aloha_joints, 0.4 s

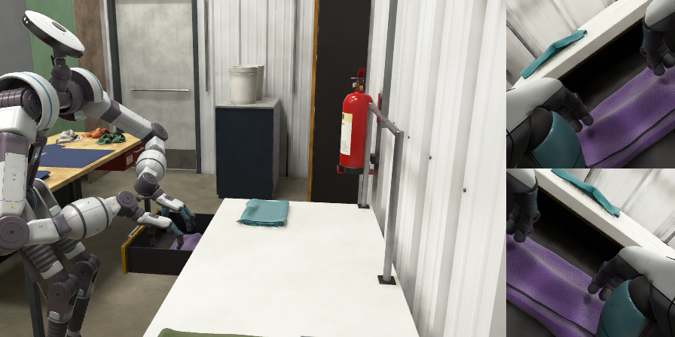R joints 30 37 -53 120 -15 -66 62, 541 -74 704, 22 2 -97, 97 8 23, 80, tips 21 8 153, 30 108 155, 6 108 154. L joints 64 49 -93 122 -11 -69 91, 537 107 708, 22 -2 -98, -97 9 -22, 80, tips 21 -8 153, 30 -108 155, 6 -109 155. Torso joints 486. Base. Camera 1114 -1736 1502, -13 96 -26, 99 13 0
[1.113, 0.863, -1.617, 2.124, -0.184, -1.202, 1.595, 0.68, 0.021, -0.008, 0.153, 0.030, -0.108, 0.155, 0.006, -0.109, 0.155, 0.530, 0.648, -0.924, 2.096, -0.255, -1.148, 1.090, 0.67, 0.021, 0.008, 0.153, 0.030, 0.108, 0.155, 0.006, 0.108, 0.154, 0.486, 0.000, 0.000, 0.000]

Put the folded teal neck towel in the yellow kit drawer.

[1.157, 0.880, -1.614, 2.174, -0.090, -1.229, 1.562, 0.68, 0.022, -0.008, 0.154, 0.030, -0.108, 0.155, 0.006, -0.109, 0.155, 0.555, 0.653, -0.911, 2.147, -0.176, -1.224, 1.047, 0.67, 0.021, 0.008, 0.154, 0.030, 0.108, 0.155, 0.006, 0.108, 0.154, 0.487, 0.000, 0.000, 0.000]
